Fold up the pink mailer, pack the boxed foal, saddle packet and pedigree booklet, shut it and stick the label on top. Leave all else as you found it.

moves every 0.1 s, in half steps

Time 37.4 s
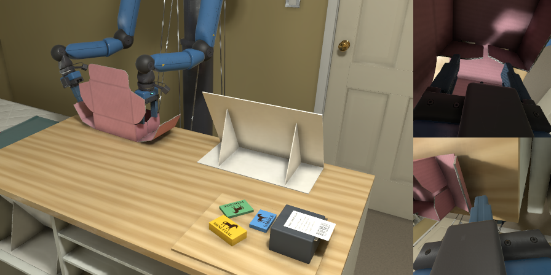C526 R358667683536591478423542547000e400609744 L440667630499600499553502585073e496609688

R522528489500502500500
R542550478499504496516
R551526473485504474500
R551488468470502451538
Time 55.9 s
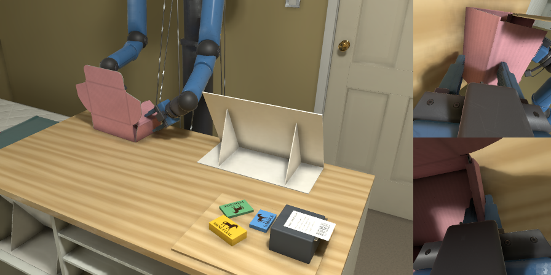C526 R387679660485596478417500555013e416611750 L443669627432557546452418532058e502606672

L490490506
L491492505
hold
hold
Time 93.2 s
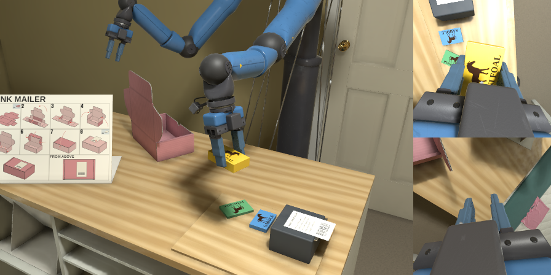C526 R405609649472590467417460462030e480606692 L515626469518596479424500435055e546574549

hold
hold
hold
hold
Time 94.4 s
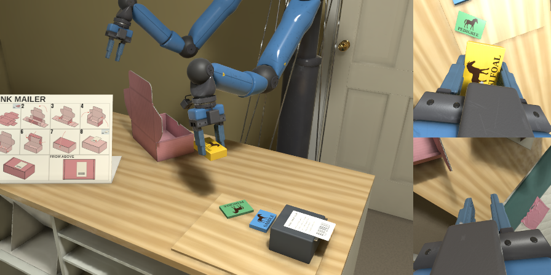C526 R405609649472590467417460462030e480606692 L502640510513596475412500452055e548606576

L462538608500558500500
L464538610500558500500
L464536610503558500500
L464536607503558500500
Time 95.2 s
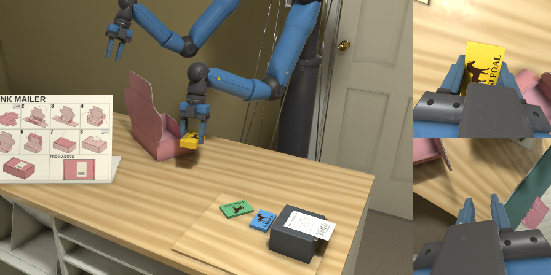C526 R405609649472590467417460462030e480606692 L486657559489596474409500541055e561624606

L441514606503558500500
L436504602501558501500
L432500601500558500500
L430500602500558500500
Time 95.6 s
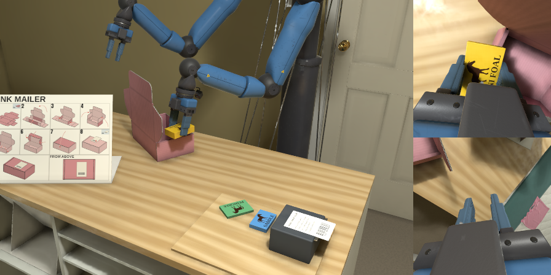C526 R405609649471590467417460462030e480606692 L471658583479596482436501577055e559624612

L429498601501544501500
L433498599503522500500
L432498598
L432500598500502500500
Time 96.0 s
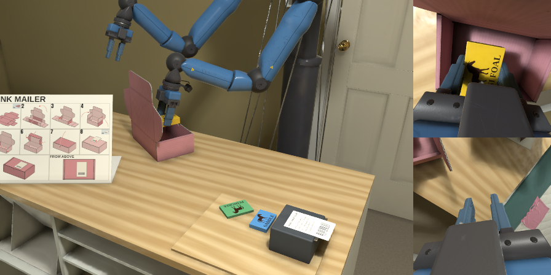C526 R405609649471590467417460462030e480606692 L456658605477596486449500586055e550620617

L439518591
L450546576
L466578549
L486602518
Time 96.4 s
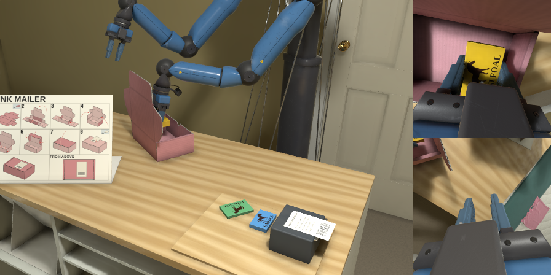C526 R405609649471590467417460462030e480606692 L447671620477596485449501586055e541615624

L499594501
L503560497
L503530497
L503510497501498501515
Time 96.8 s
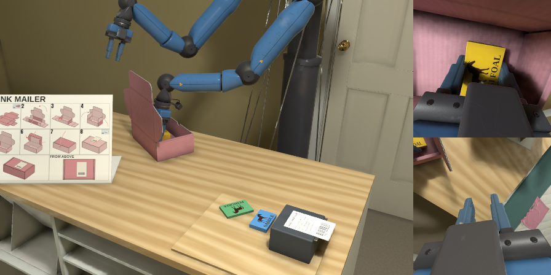C526 R405609649471590467417460462030e480606692 L447684620476596486449500586055e540615624

hold
L500498500500500500500
L500500500
hold
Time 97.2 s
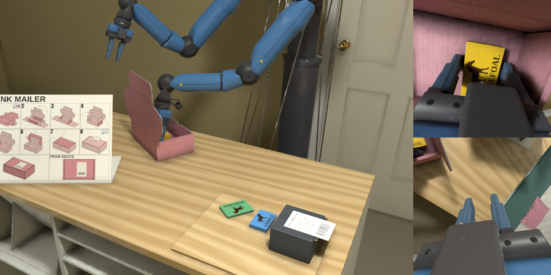C526 R405609649472590467417460462030e480606692 L447683620476596486449500586070e540615624

L501468499
L501418499
L508392491
L520394474
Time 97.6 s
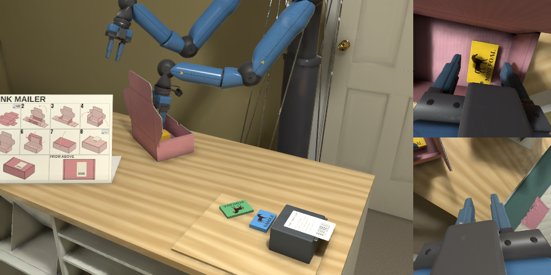C526 R405609649472590467417460462030e480606692 L448665618476596486449499586070e542616623

L537424448
L556466421
L568494405499498499500
L570502401500496497495
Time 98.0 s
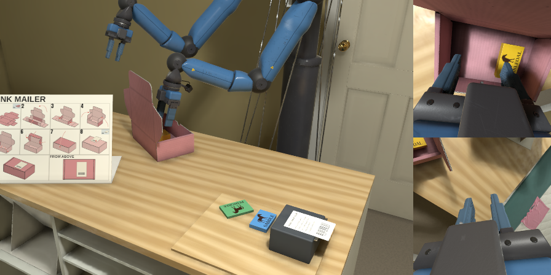C526 R405609649472590467417460462030e480606692 L460658600476596486448500586070e550621618

L570502401501492499500
L571504402500488497500
L572504404502488496500
R500500500 L569502404502488496500
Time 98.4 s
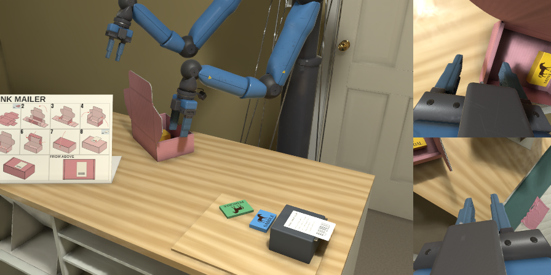C526 R405609649472590467417459462030e480606692 L476659578479597486442499581065e560624611

L569502404502486496500
L569504404503486497500
L569502404501488499500
L569502404500488497500
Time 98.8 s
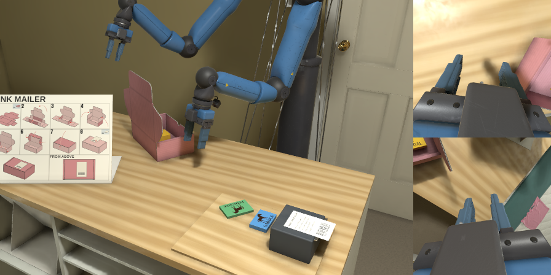C526 R405609649472590467417460462030e480606692 L491660556482597486434498575065e566626606

L569502404502486496500
L569502404502486496500
L569502404500488497500
L569502404500488497500
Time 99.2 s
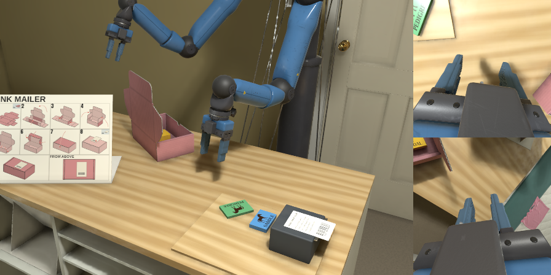C526 R405609649472590467417460462030e480606692 L506660534485598486427499568065e568625599

L569502404502488496500
L569502404503488497500
L569502404503486497500
L569502404500486497500
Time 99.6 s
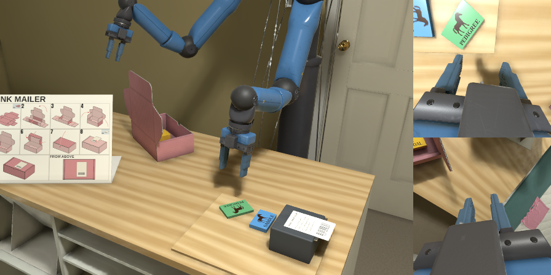C526 R405609649471590467417459462030e480606692 L521661512489599487420498560065e569621587

L568502405500488497500
L568502405502488496500
L569500404502488496500
L569500404500486497500
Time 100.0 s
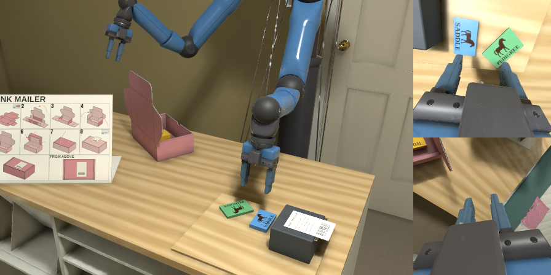C526 R405609649471590467417459462030e480606692 L537662490492599488415499553065e571614573

L551500431
L520498471500496500500
L502498496
L499498501499500499500
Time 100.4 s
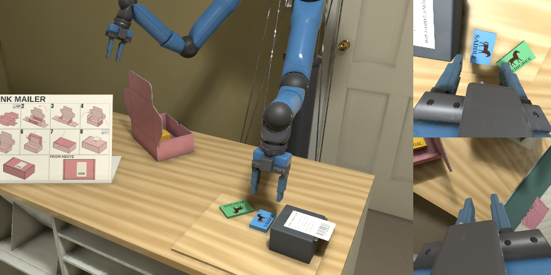C526 R405609649471590467417459462030e480606692 L541662484493599488413499550065e572609566

hold
hold
hold
L497534497
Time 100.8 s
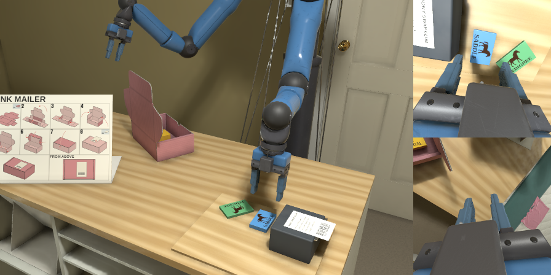C526 R405609649472590467417460462030e480606692 L541663483493599488413500550065e572610566

L495566494500498500500
L493578493
L495574491
L498558494
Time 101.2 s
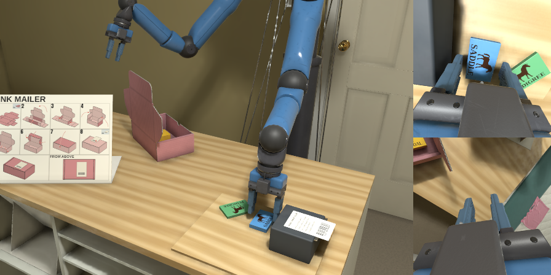C526 R405609649472590467417460462030e480606692 L540679482493599488413500549065e570607563

L497536497
L499516499
hold
hold
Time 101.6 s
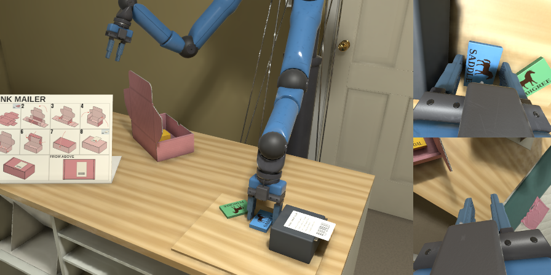C526 R405609649471590467417459462030e480606692 L539683482493599488413500549065e570605562

L501500501500498500476
hold
hold
hold
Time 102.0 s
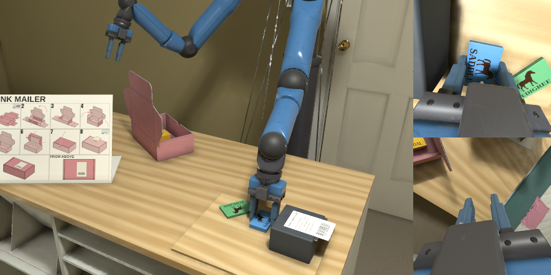C526 R405609649472590467417460462030e480606692 L540683482493599488413500549050e570606562

hold
hold
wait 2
L500446500
L497394503
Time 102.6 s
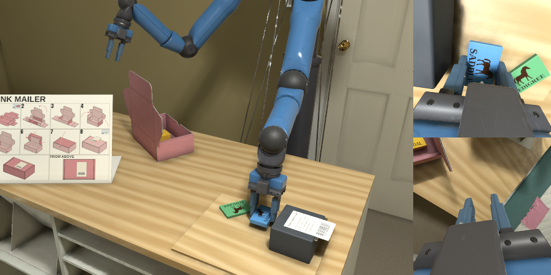C526 R405609649472590467417460462030e480606692 L539675481493599487413500549050e570607563

L485386522
L470406548500502500500
L449444575500506500500
L434480594501510499500
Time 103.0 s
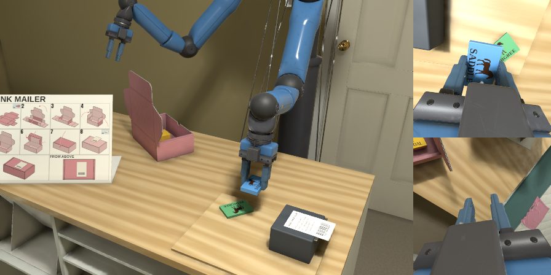C526 R405609649471590467417459462030e480606692 L531658494493599487414500551050e569613571

L429498603501516499500
L427500605503520500500
L429500603501520501500
L429500603501520501500
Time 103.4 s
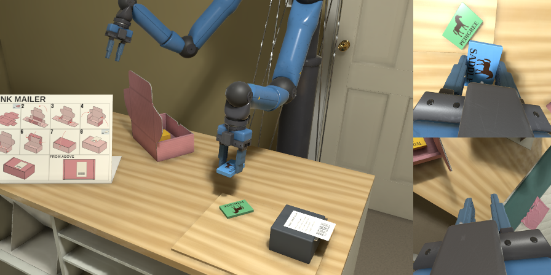C526 R405609649472590467417460462030e480606692 L516658517491599488422501563050e566620585

L429500603501520501500
L427500605501520501500
L427500605501518499500
L429500603501518499500
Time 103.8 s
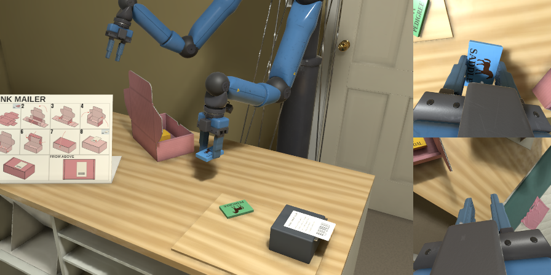C526 R405609649471590467417460462030e480606692 L500658540490599490432501573050e564623596

L430500602501520501500
L430500602501520501500
L430500602501520501500
L429500603501518501500
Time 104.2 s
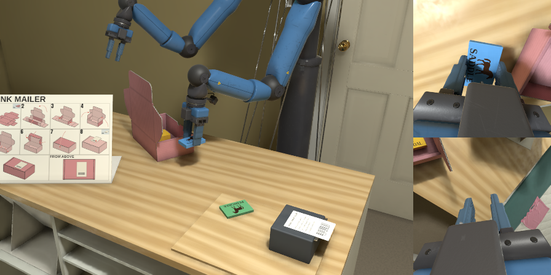C526 R405609649471590467417460462030e480606692 L485658564488599492444500583050e560623603

L430498602500514500500
L430498602500510500500
L430500602
L430504599
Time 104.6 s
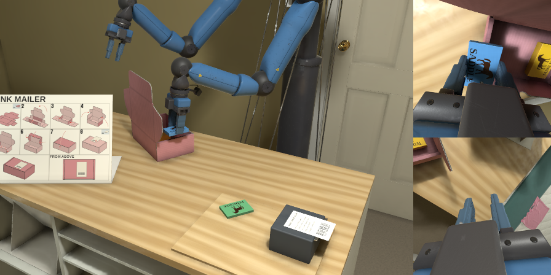C526 R405609649471590467417460462030e480606692 L469658587488599492449501586050e552621610

L438530587
L450560571
L472590541
L492606512
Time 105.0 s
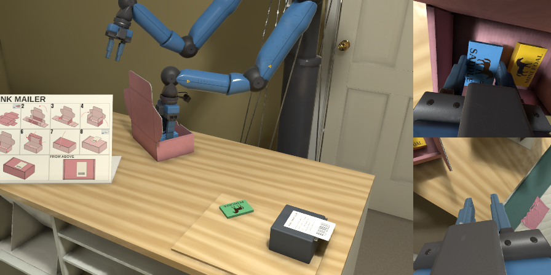C526 R405609649472590467417460462030e480606692 L461674600489599492449501586050e546619615

L501586499
L502550496
L503522497
L501506499500500500515
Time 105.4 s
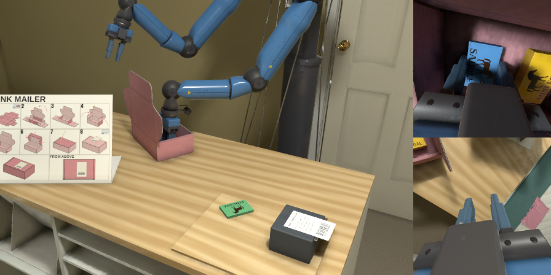C526 R405609649471590467417460462030e480606692 L461684600488599493449500586050e547619615

L501500499
hold
hold
L500492500
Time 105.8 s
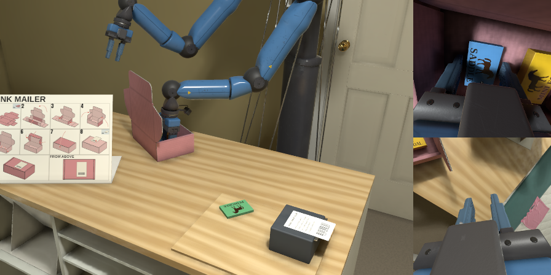C526 R405609649472590467417460462030e480606692 L461684599488599493449500586065e547619615

L500450500
L501406499
L509392486
L519400470
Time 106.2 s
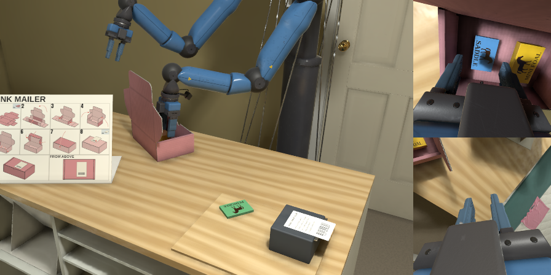C526 R405609649472590467417460462030e480606692 L462664597488599492449500586065e547619614

L536436441
L552476414501500499519
L560496402503502497500
L561502400502504496500
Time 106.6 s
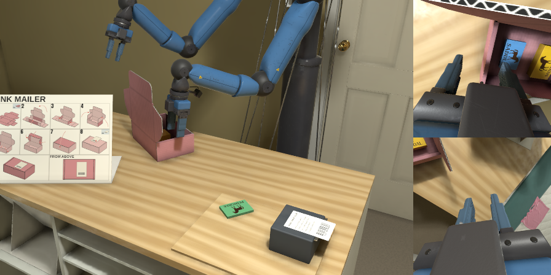C526 R405609649472590467417460462030e480606692 L473659578489599494450499587065e552621608

L562502402500504494500
L561502403500504494500
L559504404502504496500
L559504404502504496500
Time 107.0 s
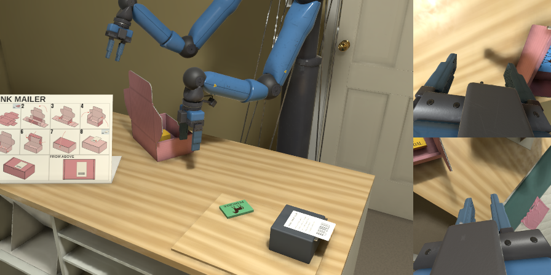C526 R405609649472590467417459462030e480606692 L486660556492600496453500588084e557621601

L561504403502504496500
L561502403502504496500
L561502403500504494500
L561502403499504496500
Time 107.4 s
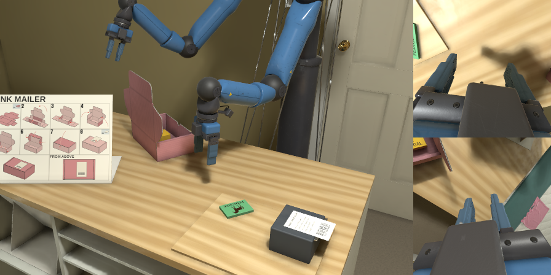C526 R405609649471590467417459462030e480606692 L500661534495600498456500590084e559619591

L560502402500504497500
L559502404502504496500
L559502404500504494500
L560502402500504494500
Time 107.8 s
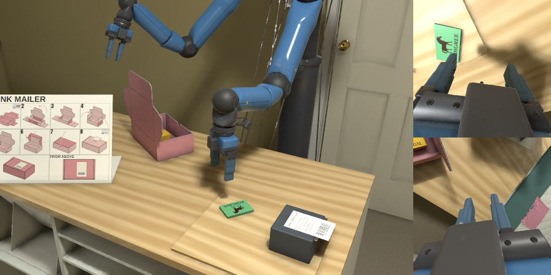C526 R405609649471590467417459462030e480606692 L513662512498600499459500591084e560614579

L561502403502504496500
L556502410500504497500
L534500445
hold
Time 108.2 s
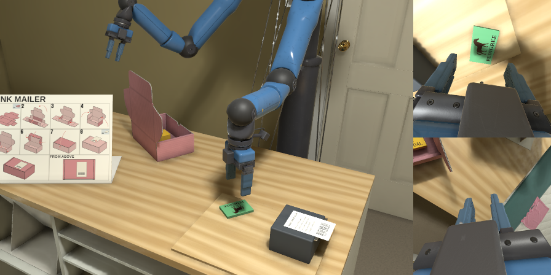C526 R405609649471590467417459462030e480606692 L522662496500600501461499592084e561606566

L499498501
hold
hold
hold
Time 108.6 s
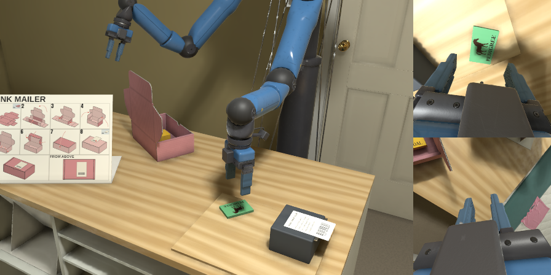C526 R405609649472590467417460462030e480606692 L522662497500600500461500592084e561606567

L500534500
L500568503
L500580503
L500576503
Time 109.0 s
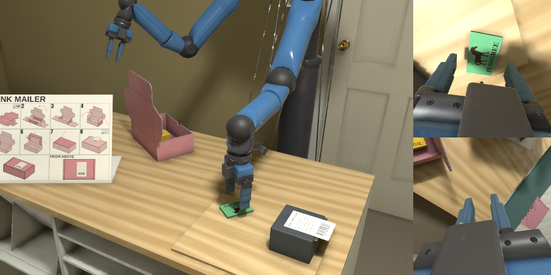C526 R405609649471590467417460462030e480606692 L522676497500600500461500592084e561606566

L500558503500498500500
L501536501
L500516500
hold
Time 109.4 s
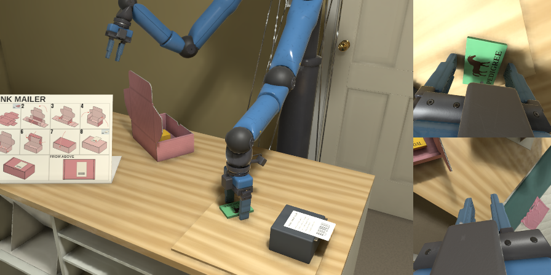C526 R405609649471590467417459462030e480606692 L522683497500600500460500592084e560604565

L500498500
L500498500500500500464
hold
hold
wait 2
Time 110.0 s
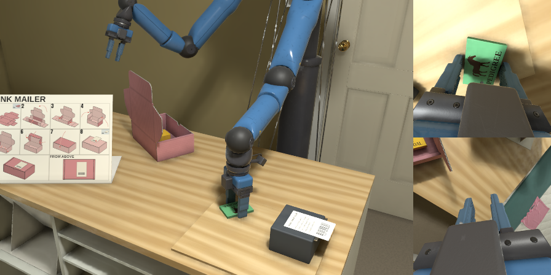C526 R405609649472590467417460462030e480606692 L522683497500600500460500592059e559604565

hold
hold
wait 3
L500450500
L500400503
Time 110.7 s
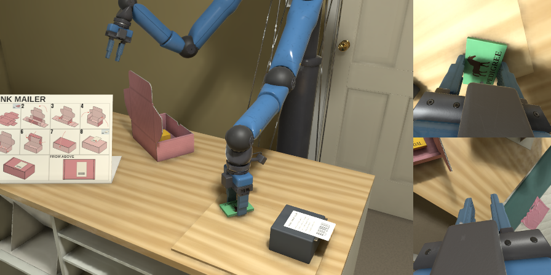C526 R405609649472590467417460462030e480606692 L522679497500600500460500592057e560605566

L492388518
L479402537
L462440566
L447476588501496499500
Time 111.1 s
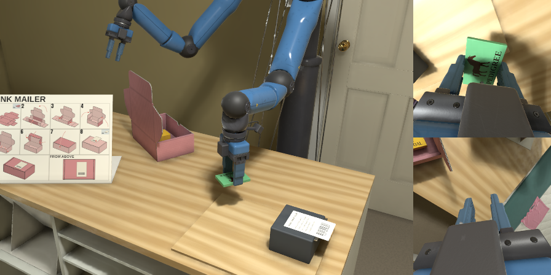C526 R405609649471590467417459462030e480606692 L517659505500600500460500592057e560610572

L440494598501494499500
L440498601500496500500
L440500601501496501500
L442500600503494500500
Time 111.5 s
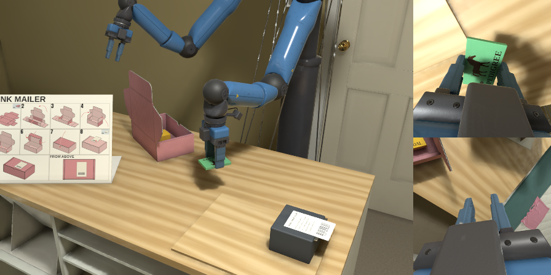C526 R405609649472590467417460462030e480606692 L504658527500600500457500590057e558616585

L442500600501494499500
L442500600500494500500
L439500600
L439498600501496501500
